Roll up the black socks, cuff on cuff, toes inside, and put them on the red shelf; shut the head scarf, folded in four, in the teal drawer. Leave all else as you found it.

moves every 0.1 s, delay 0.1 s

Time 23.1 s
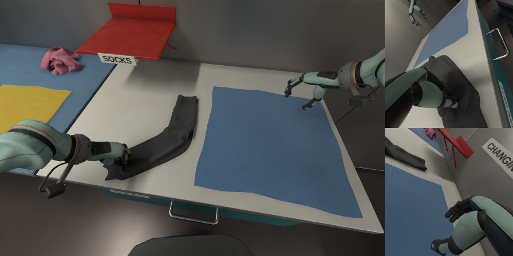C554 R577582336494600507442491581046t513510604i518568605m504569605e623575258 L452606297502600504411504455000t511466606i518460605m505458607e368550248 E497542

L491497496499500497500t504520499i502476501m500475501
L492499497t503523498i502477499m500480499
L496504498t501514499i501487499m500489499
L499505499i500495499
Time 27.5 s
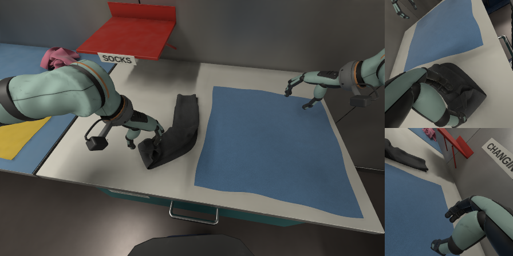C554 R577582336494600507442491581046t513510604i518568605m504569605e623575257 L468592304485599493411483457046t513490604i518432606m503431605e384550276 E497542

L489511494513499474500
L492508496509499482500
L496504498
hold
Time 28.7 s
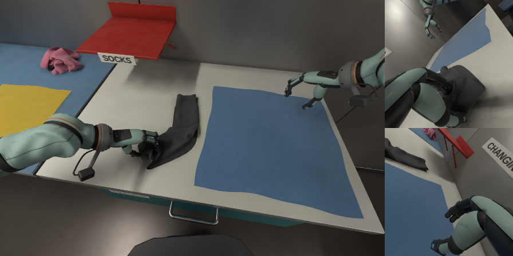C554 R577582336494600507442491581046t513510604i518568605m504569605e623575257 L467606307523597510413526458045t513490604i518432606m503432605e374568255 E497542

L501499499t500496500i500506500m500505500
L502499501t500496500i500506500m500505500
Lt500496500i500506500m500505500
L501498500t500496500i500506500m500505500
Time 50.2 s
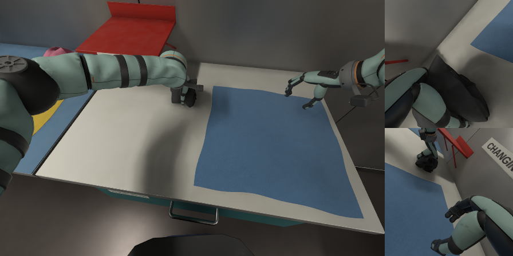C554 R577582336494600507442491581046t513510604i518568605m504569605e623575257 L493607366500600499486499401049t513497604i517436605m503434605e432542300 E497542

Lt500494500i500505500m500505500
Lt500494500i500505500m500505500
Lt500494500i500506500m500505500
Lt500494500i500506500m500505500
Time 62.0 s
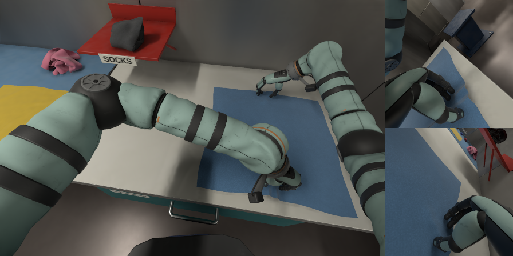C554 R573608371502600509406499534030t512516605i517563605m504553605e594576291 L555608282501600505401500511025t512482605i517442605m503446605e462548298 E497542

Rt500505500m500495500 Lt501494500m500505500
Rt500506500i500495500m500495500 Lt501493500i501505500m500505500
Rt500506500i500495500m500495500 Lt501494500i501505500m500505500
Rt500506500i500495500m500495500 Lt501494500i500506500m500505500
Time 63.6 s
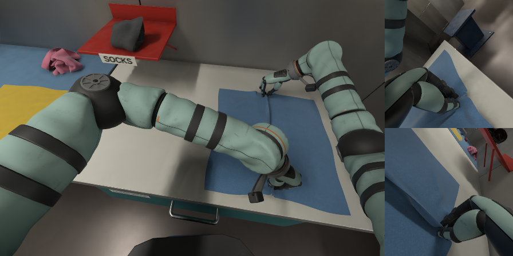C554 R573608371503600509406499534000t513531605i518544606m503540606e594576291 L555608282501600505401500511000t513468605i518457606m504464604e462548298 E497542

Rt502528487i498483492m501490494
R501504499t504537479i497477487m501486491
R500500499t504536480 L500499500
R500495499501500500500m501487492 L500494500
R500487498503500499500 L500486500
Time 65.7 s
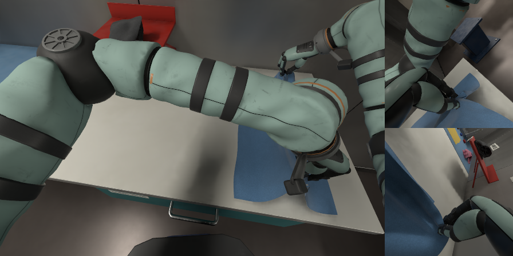C554 R578578366511596524406502534000t515534604i518544606m504538606e603567286 L560578279506600504401505511000t513468605i518457606m503464604e463530296 E497542

R511459493499500498500 L510459493500500497500
R508467494 L507467494500501497500
R502479497 L502479496
R495491499 L496492499500500498500
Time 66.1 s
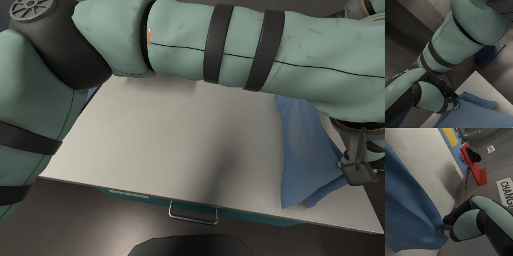C554 R583561364513596524406505534000t515534604i518544606m504538606e606556287 L565560276510599504401509512000t513468605i518457606m503464604e466521293 E497542

R488504501500500499500 L488505502499499497500
R480515503500500498500 L480516503499500497500
R473524504500500498500 L473525504500500497500
R468530505499500498500 L467530505500500497500
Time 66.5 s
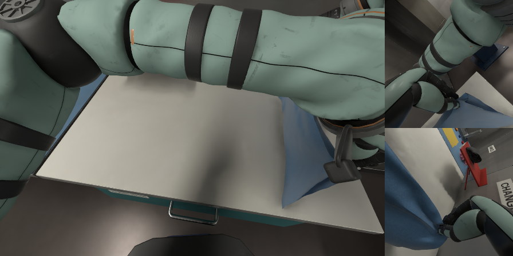C554 R579562365515596524406506534000t515534604i518544606m504538606e604556288 L561562277514599503402513511000t513468605i518457606m503464604e460524295 E497542

R464533506e480524508 L464533505499500496500
R462534506500500498500e478525508 L462535505499500497500
R463534506500500498500e478522507 L462535505500500497500
R464534506e477520507 L463535505500500497500
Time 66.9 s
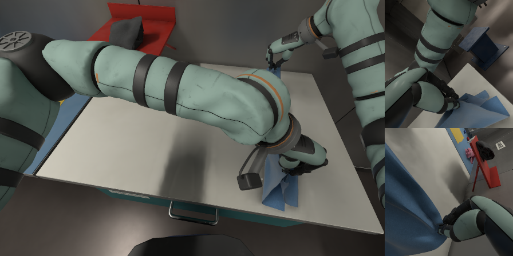C554 R564577368518596523406509534000t515534604i518544606m504538606e598566291 L546577280519598503402519511000t513468605i518457606m503464604e444535300 E497542

R465533506500500499500e476518506 L465534505499501497500
R465532505500500498500e476516506 L466533505499501498500
R466531505e475515506 L466533505500500498500
R467531505500500499500 L466532504500500497500
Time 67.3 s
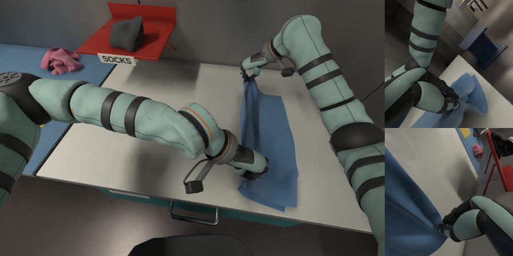C554 R549593371520596522407512534000t515534604i518544606m504538606e588574293 L531592283524597502404524511000t513468605i518457606m503464604e426550299 E497542

R472526504500500499500 L471527503
R479518503 L480519503500500499500
R487509501500500499500t502528485i497480490m501492494 L488510501t504469483i498519490m501505496
R493502500t500509495i499497497m500506498 L493503500t502489494i499502497m500490501
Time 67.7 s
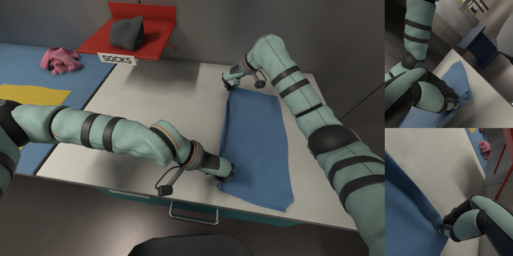C554 R537605373521595521407513534000t515534604i518544606m504538606e580579295 L519604285528596502404527511000t513468605i518457606m503464604e413560294 E497542

R494498500t498488500i499514500m500519500 L494499500t500511499i500485500m500481501
R493497500t498481500i499518499m500526501 L493498500t500519500i500481500m499475501
R491495501t498477501i499520499m501521500 L490495501t500522500i500479499m501478500
R488491501t499489501i500509500m500509500 L488491501t500510501i500491500m500489501e489486497
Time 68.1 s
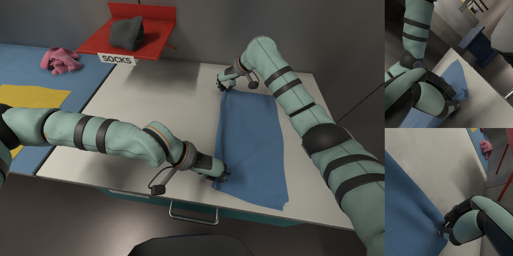C554 R534605374522595521407514534005t514532604i518550605m503549605e577578296 L516605286528596502404527511004t513469604i518451605m503453605e409559293 E497542

R484477501501500502500t500501500i500498500m500497499 L485478502500500503500t500499500i500502500m501500500e490469499
R481460502502500504500t500502500i500497500m500497500 L482461502501500509500t500498500i500502500m500501500
R486463501502503506500t500496500i500504500m500504500 L479464503500496509500t500501500i500499500m500499500
R495480498501508506500t500490500i500510500m500510500 L475481506498489503500i500497500m500497500
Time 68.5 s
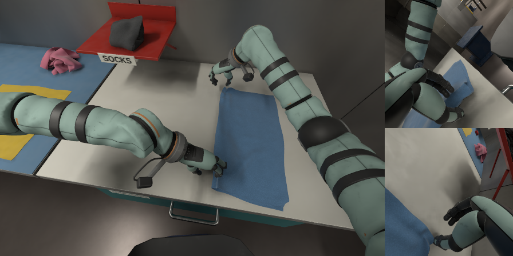C554 R527596375519596522407511534029t513518605i518560605m503560605e573573299 L509596287522597503403522511030t513482605i518439605m504439605e405546292 E497542

R500493495500514507500 L466494510496482497500
R501496494500520509500t500494500m500506500 L454497514494474495500
R501495494500523510500 L446497516494470494500
R501495493500524510500 L445497515494469494500
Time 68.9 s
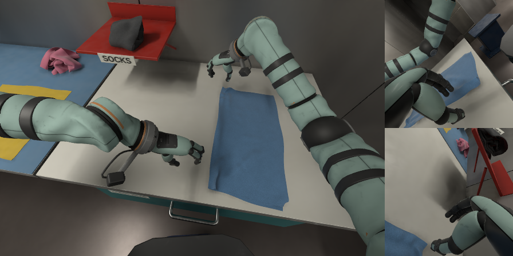C554 R526591375513597520413502549047t513510605i518569605m503569605e576575298 L496591291522598503403522490035t513484605i518437605m504437605e389541281 E497542

R502495492500524510500 L446497515494469494500
R503495493500524510500 L446497516494469494500
R503496493500524511500 L446498517494469495500
R502496493500524511500e498514494 L446498517494469495500
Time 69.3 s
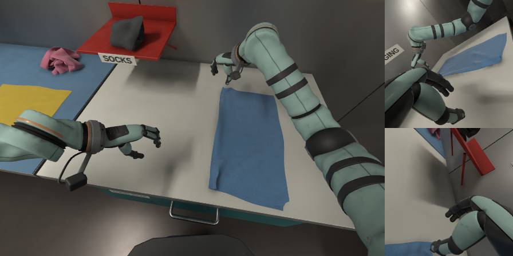C554 R527589372504599517440489580050t512508605i518570605m503571605e580580295 L470590300530595506425528440035t513485605i518437605m504436605e372539257 E497542

R502496494500521509500e495512495 L453497515495473495500
R502497495500516506500 L464497511496479496500
R502497497500510504500 L479498506497487498500
L492499502
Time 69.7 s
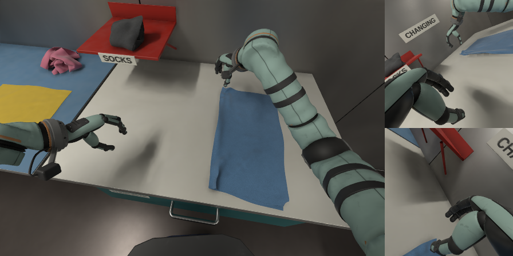C554 R527588370496598517470483594050t512508605i518570605m503571605e579585292 L450589307534593511457526414035t513485605i518437605m504436605e368532240 E497542

hold
hold
hold
L501498499501499500500
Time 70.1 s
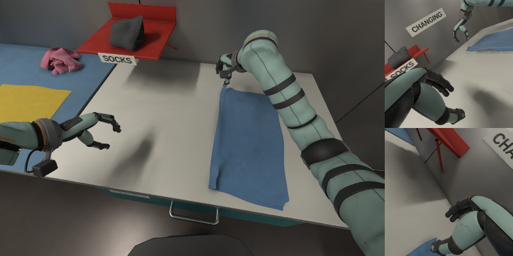C554 R527588370495598517473482595050t512508605i518570605m503571605e579585292 L447589307534593511461525412035t513485605i518437605m504436605e367531238 E497542

hold
R501498498 L501499499500500500500
hold
hold
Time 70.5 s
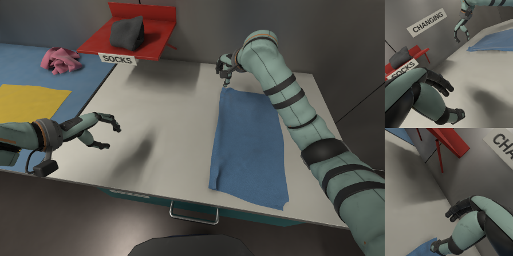C554 R527588369495598517473482595050t512508605i518570605m503571605e579585292 L447589307534593512461526412035t513485605i518437605m504436605e367531239 E497542

hold
B498498499
B491493498
B482486497
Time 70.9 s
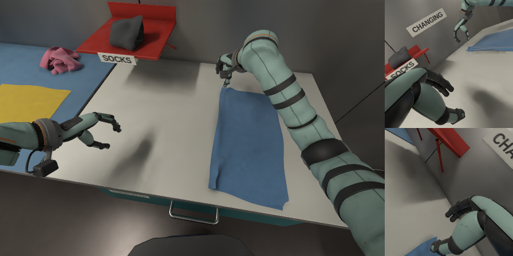C554 R527588369495598517473483595050t512508605i518570605m503571605e579585292 L447589307534593512461526411035t513485605i518437605m504436605e368531238 E497542

L504496495 B474479495
R505496495 B466473493
B460468492
B455464492
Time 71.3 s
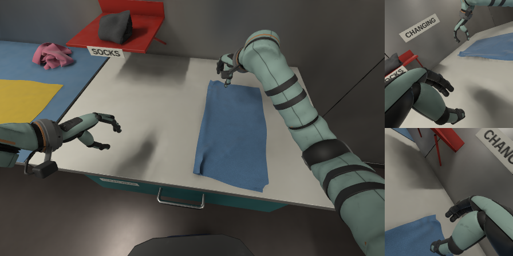C554 R528588369495598517473482595050t512508605i518570605m503571605e578585293 L448589307534593512461526412035t513485605i518437605m504436605e366531239 E497542

B451461491
B449459490
B449459490
B450461490
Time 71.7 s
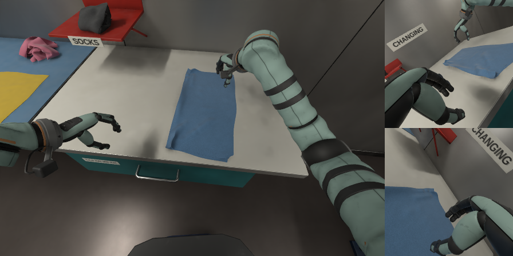C554 R527588369495598517473482595050t512508605i518570605m503571605e576585295 L447589307534593512461526412035t513485605i518437605m504436605e365531240 E497542

B453463491
B458466492
B464471493
B471477494
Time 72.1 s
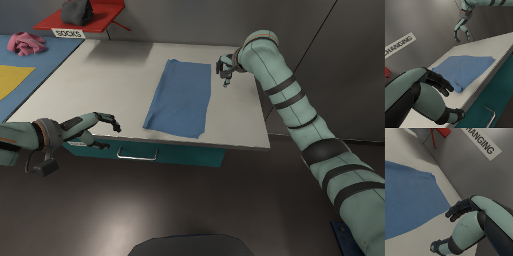C554 R527588370495598517473482595050t512508605i518570605m503571605e576585295 L447589308534593512461526412035t513485605i518437605m504436605e365532241 E497542

B479484496
B488491497
hold
hold
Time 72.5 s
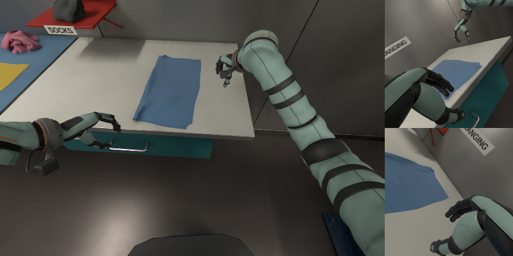C554 R527588370494598517473482595050t512508605i518570605m503571605e578585293 L447589308534593512461526412035t513485605i518437605m504436605e366532240 E497542

hold
hold
hold
hold
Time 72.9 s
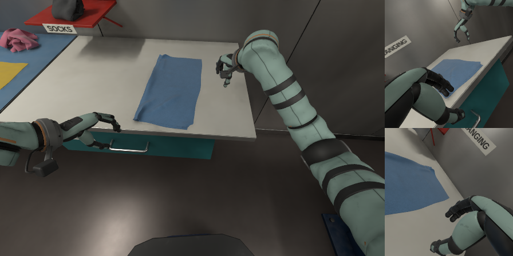C554 R527588369495598517473483595050t512508605i518570605m503571605e579585291 L447589307534593512461526411035t513485605i518437605m504436605e368531238 E497542

hold
hold
hold
hold
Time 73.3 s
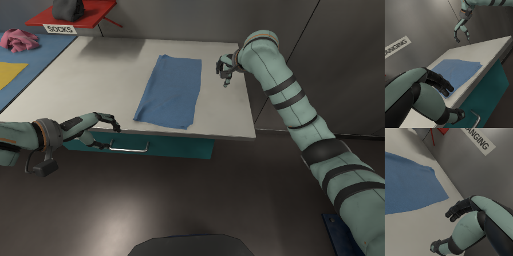C554 R527588369495598517473482595050t512508605i518570605m503571605e579585292 L447589307534593512461526412035t513485605i518437605m504436605e368531238 E497542

L495509500503498497500
L488520503505496493500
L483527504506495490500
L482532503508495489500
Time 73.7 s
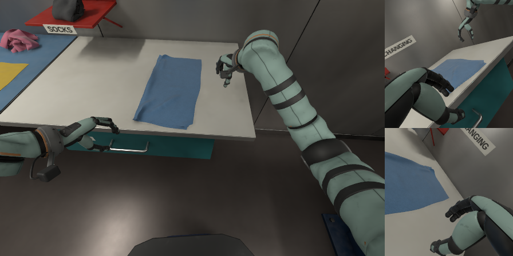C554 R527588369495598517473482595050t512508605i518570605m503571605e579585292 L444595309540590518467533411036t513485605i518437605m504436605e367534237 E497542

L482535503509495489500
L479539504509494487500
L475543505510493486500
L478544506509493488500
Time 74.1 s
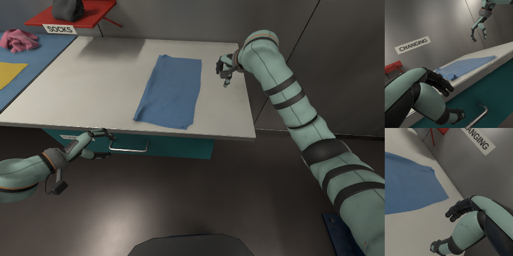C554 R527588369495598517473482595050t512508605i518570605m503571605e579585292 L436611312555577532481549415036t513485605i518437605m504436605e365558227 E497542

L488542508507493491500
L505536512504496495500
L519529515
L522522515
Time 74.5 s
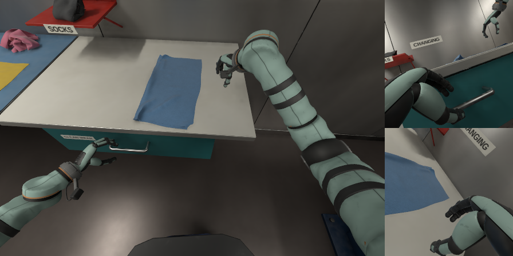C554 R527588370495598517473482595050t512508605i518570605m503571605e579585292 L433628317561567542494557418036t513485605i518437605m504436605e377592214 E497542

L519518512
L514512508
L510507505
L505503502
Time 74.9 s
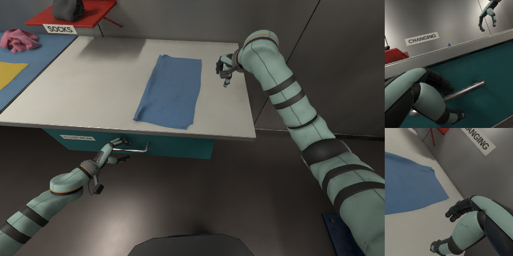C554 R527588369495598517473482595050t512508605i518570605m503571605e579585292 L441636322561567542494557418036t513485605i518437605m504436605e384600220 E497542

hold
hold
L501498499
hold
Lt500494500i500505500m500505500
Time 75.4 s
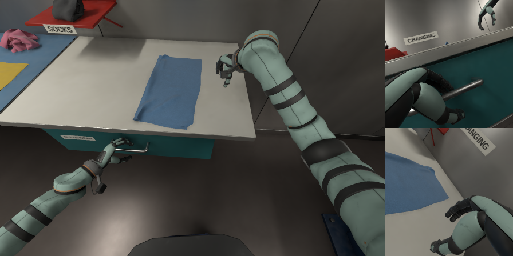C554 R527588369495598517473482595050t512508605i518570605m503571605e579585292 L441637323560568542494557418036t513485605i518437605m504436605e385601221 E497542

hold
Li500505500m500505500
Lt500495500i500505500m500505500
Lt500495500i500505500m500505500
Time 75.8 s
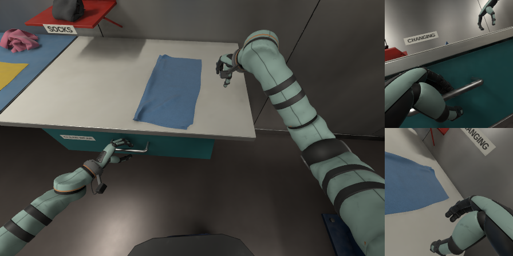C554 R527588369495598517473482595050t512508605i518570605m503571605e579585292 L441637323560568542494557418025t513479605i518442605m504441605e385601221 E497542

Li500505500m500505500
Lt500496500i500505500m500505500
Lt500495500i500505500m500505500
Li500505500m500505500
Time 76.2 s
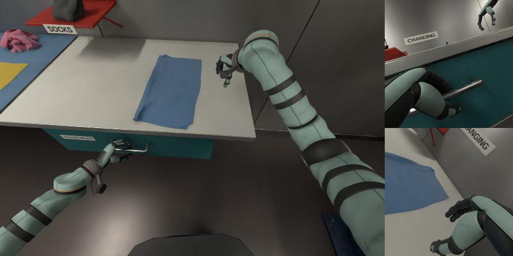C554 R527588369495598517473482595050t512508605i518570605m503571605e579585292 L441637323560568542494557418014t513474605i518447605m504447605e385601221 E497542

Lt500495500i500506500m500505500
Lt500495500i500506500m500505500
Lt500495500i500501500m500505500
Lt500495500i500500499m500505500
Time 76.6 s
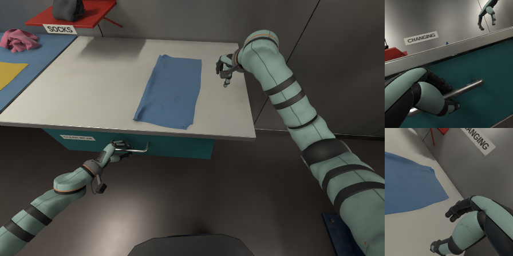C554 R527588369495598517473482595050t512508605i518570605m503571605e579585292 L441637323560568542494557418004t513469605i518451606m504453606e385601221 E497542

Lt500496500i500502499m500502500
L500498496t500493497i499510497m500502498
L499498492t502483492i499517494m500504497
L499498486t504474484i498525488m500508494
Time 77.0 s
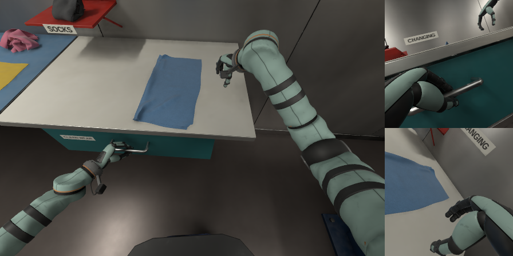C554 R527588369495598517473482595050t512508605i518570605m503571605e579585292 L441637322560568542494557418000t513463604i518450606m504457605e384601221 E497542

L499498477t504474483i498526487m501509495
L499497468
L498497460501500499500t503477486i497525487
L497497454e510498454
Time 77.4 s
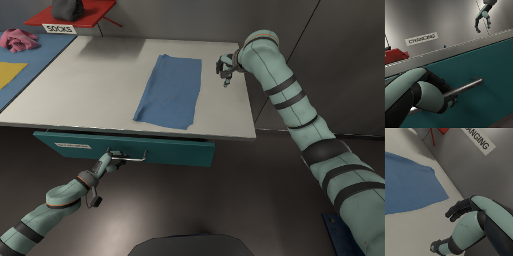C554 R527588369495598517473483595050t512508605i518570605m503571605e579585291 L441637311560568542494557418000t515460602i518453606m506462602e385600212 E497542

L497496451m498503498e512495451
L498496450
L498497451
L497497451
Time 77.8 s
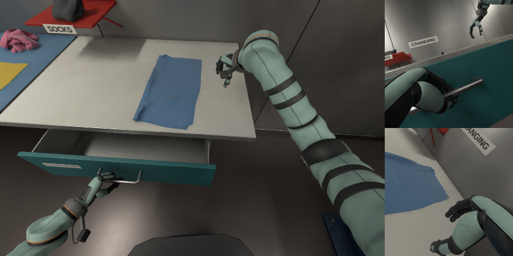C554 R527588369495598517473482595050t512508605i518570605m503571605e579585292 L439637291560567543495557418000t513460602i518454605m503464601e390598191 E497542

L497497451
L497497452
L498497453
L498497457e522482468
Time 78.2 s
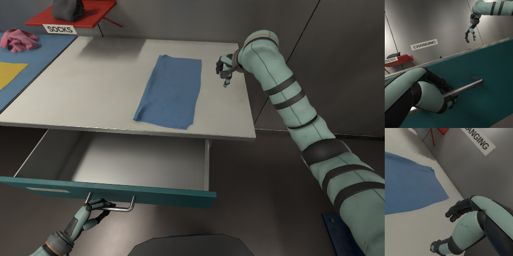C554 R527588369495598517473482595050t512508605i518570605m503571605e579585292 L438637273560567543495557418000t513460602i518454605m503464600e398591171 E497542

L498497464
L499497473
L499497481
L499497488t502486493i498514494
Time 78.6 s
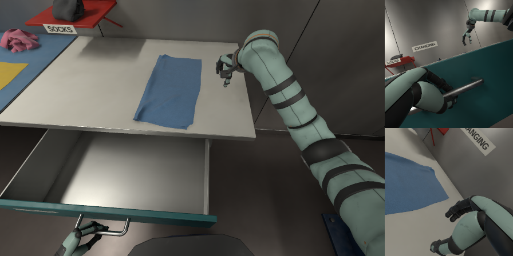C554 R527588370495598517473482595050t512508605i518570605m503571605e579585292 L437637257560567543495557418000t513460602i518454605m503464600e407584160 E497542

L500497494t500499500i500501500m500501500
Lt500501500i501499500m500499500
Lt500501500i501499500m500498500
Lt500502499i501500499m499497500
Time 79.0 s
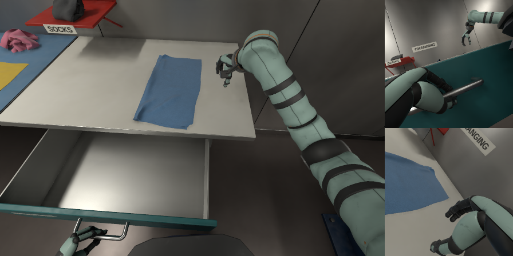C554 R527588370495598517473482595050t512508605i518570605m503571605e579585292 L437637256561567543495557418000t513461602i518451606m503464601e408583158 E497542

Lt500503499i500499499m499496500
Lt500511501i500494499m498489502
Lt500521502i500487499m499482504
Li500486499m500482504
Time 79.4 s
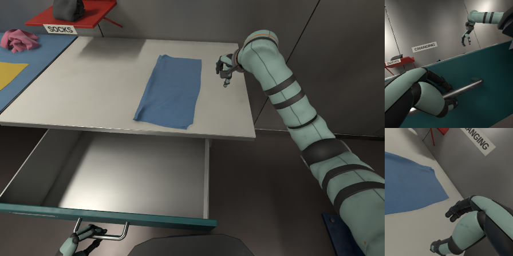C554 R527588370495598517473482595050t512508605i518570605m503571605e579585292 L437637256561567543494557418002t513467602i518448605m502457601e407583158 E497542

Lt500511501i500493500m500486503
Lm502493502
Lt500501501i499502501m501496501
hold
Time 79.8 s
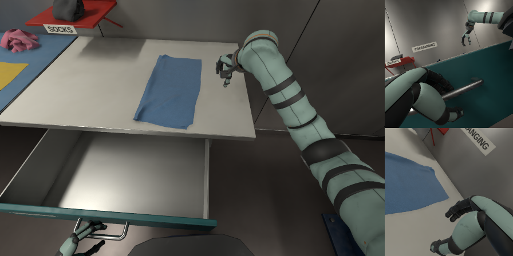C554 R527588370495598517473482595050t512508605i518570605m503571605e579585292 L437637256561567543494557418030t513482604i518438605m503441605e407582158 E497542

Li500501500
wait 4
L501498500
L502498500
hold
hold
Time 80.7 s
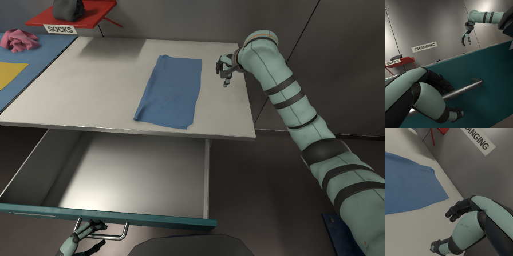C554 R527588370495598517473482595050t512508605i518570605m503571605e579585292 L437637256561567543494557418030t513482605i518439605m503439605e407583158 E497542

L500499499
Lt500502500i500498500m500498500
L496494496t500507500i500492500m500492500
L491487492t500510500i500490500m500490500
L486476491
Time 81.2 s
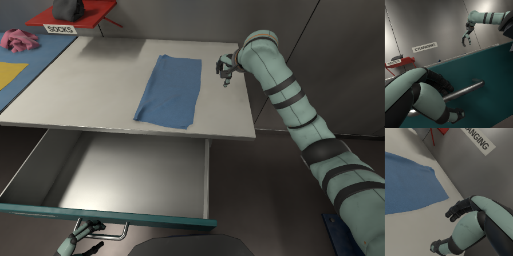C554 R527588370495598517473482595050t512508605i518570605m503571605e579585292 L435635255561567543494557418038t513486605i518435605m503435605e407582158 E497542

L483466492
L484457497
R500499499t500501500i500499500m500499500 L487453505500500500500
R498500500 L493458521498501500500
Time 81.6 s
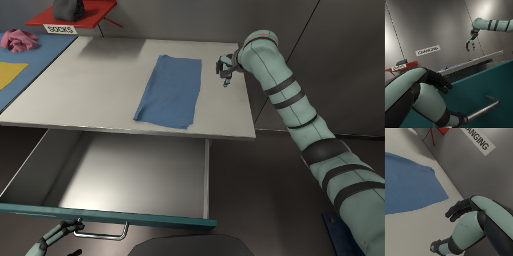C554 R527588370495598517473482595050t512508605i518570605m503571605e579585292 L428620253560568542494557418050t513492605i518429605m503429605e403570154 E497542

R496501502499501500500 L499466539495502500500
R493501503 L503472553493502501500
R492501503499501499500 L505477561492503501500
R492502503499502499500 L506478564492503501500
